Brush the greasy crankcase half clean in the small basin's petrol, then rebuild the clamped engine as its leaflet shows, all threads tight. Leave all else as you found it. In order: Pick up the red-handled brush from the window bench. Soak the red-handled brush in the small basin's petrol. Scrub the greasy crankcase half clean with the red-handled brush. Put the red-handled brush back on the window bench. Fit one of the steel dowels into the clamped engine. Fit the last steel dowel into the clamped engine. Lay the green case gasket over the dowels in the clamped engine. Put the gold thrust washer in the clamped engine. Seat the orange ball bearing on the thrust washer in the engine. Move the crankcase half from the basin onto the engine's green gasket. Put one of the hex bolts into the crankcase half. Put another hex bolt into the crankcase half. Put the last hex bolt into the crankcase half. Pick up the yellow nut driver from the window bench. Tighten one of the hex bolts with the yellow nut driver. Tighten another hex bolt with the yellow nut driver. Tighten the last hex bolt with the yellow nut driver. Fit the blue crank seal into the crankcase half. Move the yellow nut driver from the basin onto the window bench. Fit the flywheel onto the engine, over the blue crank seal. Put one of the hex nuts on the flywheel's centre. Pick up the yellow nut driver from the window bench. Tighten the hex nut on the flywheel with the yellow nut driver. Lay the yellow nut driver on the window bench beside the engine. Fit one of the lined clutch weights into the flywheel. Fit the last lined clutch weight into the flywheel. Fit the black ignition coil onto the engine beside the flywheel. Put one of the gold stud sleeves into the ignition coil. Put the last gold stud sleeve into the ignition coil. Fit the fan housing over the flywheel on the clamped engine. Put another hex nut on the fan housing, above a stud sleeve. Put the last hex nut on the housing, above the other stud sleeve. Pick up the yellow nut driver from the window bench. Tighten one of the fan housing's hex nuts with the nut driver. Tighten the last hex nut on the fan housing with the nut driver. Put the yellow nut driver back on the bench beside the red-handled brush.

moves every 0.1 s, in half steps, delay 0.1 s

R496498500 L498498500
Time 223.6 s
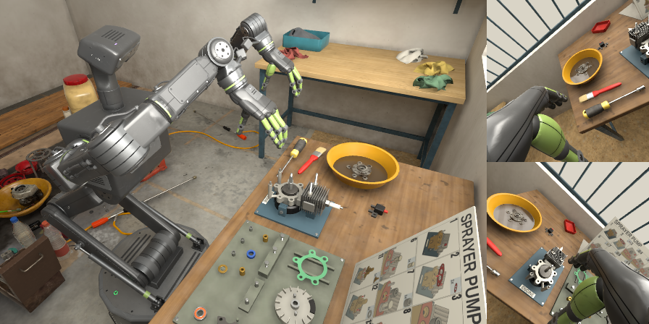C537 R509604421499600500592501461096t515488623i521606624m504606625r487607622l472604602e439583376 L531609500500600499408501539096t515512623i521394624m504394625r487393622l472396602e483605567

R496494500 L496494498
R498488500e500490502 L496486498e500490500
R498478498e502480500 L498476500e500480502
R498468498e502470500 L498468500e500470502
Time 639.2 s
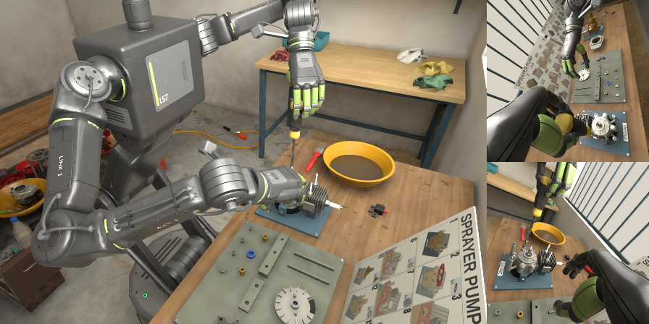C537 R519614372516594531583470547046t515516624i523577625m506577625r490540566l479539559e424605339 L532589423501600501492499600023t514472623i520435625m503434626r487440621l472438609e541546523

L498500504500510500500
L498502504500510500500
L500502502498508500500
L498500502498508500500
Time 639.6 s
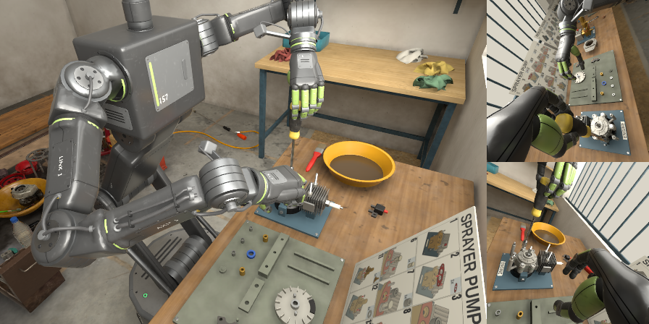C537 R519614372516594531583470547046t515516624i523577625m506577625r490540566l479539559e424605339 L532590424501600501500499600023t514472623i520435625m503434626r487440621l472438609e541547523

L498500502500508500500
L498500502500508500500
L498500502500508500500t503465485i500525490m502514494
L498500502500508500500
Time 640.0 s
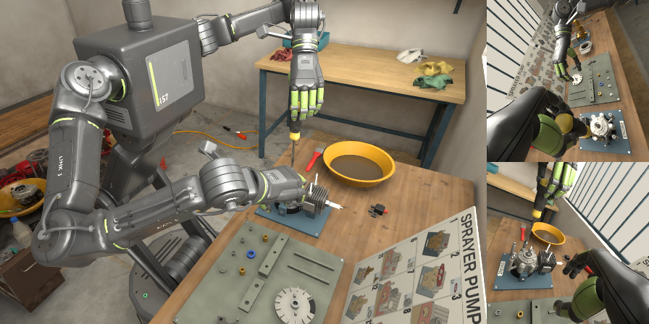C537 R519614372516594531583470547046t515516624i523577625m506577625r490540566l479539559e424605339 L532590424501600500507500600023t514472623i520435625m503434626r487440621l472438609e542549523

L498500502500508500500
L498500502500506500500
hold
hold
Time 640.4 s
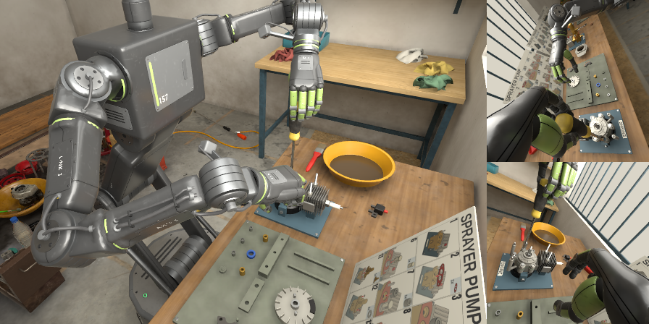C537 R519614372516594531583470547046t515516624i523577625m506577625r490540566l479539559e424605339 L532590423501600500512500599023t514473624i520435625m504434626r487440621l472438609e542550522

L500500504500510500500
L500500504500520500500
L500500504500524500500
L498500502500526500500e503504490
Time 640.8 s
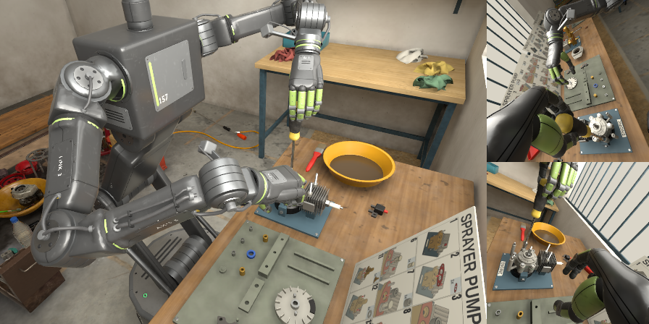C537 R519614372516594531583470547046t515516624i523577625m506577625r490540566l479539559e424605339 L532590424501600500520500598023t514473624i520435625m504434626r487440621l472438609e543551522

L498500502500528500500
L498500504500528500500
L498500504500530500500
L498500504500530500500
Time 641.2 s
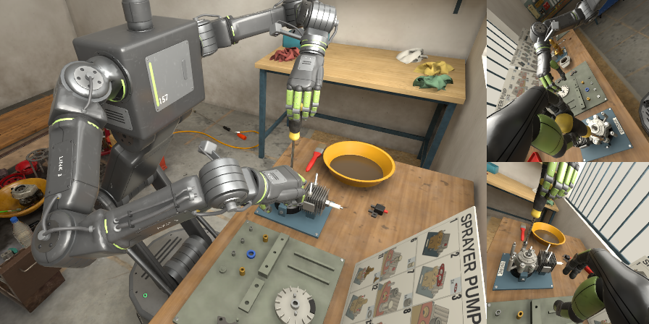C537 R519614372516594531583470547046t515516624i523577625m506577625r490540566l479539559e424605339 L532591424501600500539500592023t514473624i520435625m504434625r487440621l472438609e543553520

L500498502500530500500
L500498502500526500500
L498498502500514500500
L498496502500504500500
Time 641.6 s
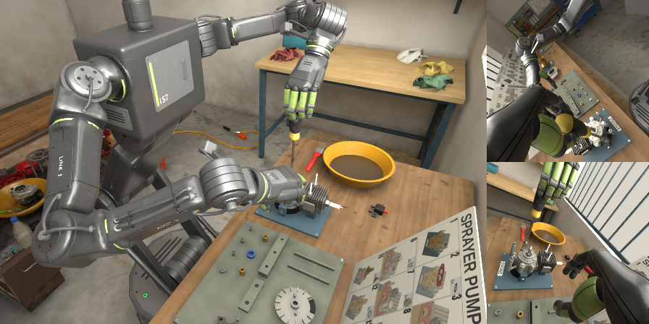C537 R520614372516594531583470547046t515516624i523577625m506577625r490540566l479539559e424605339 L532591424501600500559499581023t514473624i520435625m504434626r487440621l472438609e544555516

hold
hold
L498498504500522500500
L500500504500548500500
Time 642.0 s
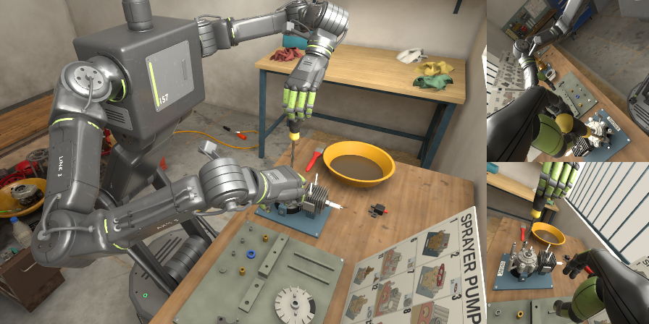C537 R519614372516594531583470547046t515516624i523577625m506577625r490540566l479539559e423605339 L532591424501600500560499580023t514473624i520435625m504434626r487440621l472438609e545555515

L500500502500568500500e506508444
L500500502500582500500
L500502504500588500500
L500504504500586500500e496506417
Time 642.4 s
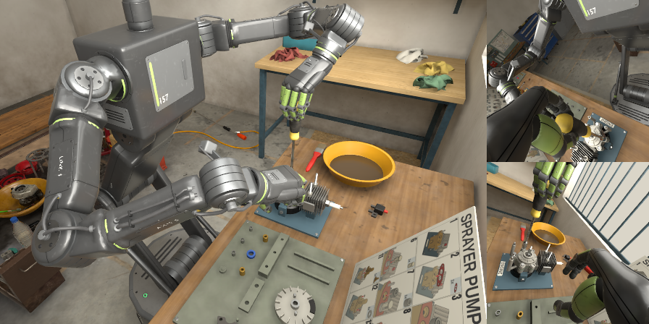C537 R520614372516594531583470547046t515516624i523577625m506577625r490540566l479539559e424605339 L533591425501600500591499542023t514473624i520435625m504434626r487440621l472438609e546558504

L500504504500574500500
L500504504502556500500
L500504504502532500500
hold
